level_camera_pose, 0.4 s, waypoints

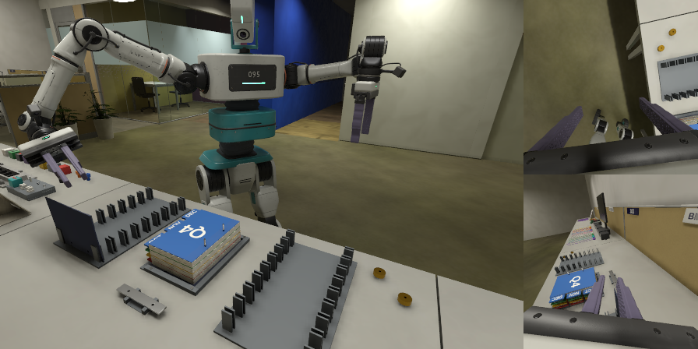R -468 273 634, 71 40 -58, -70 27 -67, 27. L 326 211 877, 0 100 0, -53 0 -85, 128. Base. Camera 512, 0 38 93, 100 -1 0
R383568408571540442430527433027 L582553469500600500447500415128 B500500500

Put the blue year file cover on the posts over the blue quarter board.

R351574423575551458450504414027
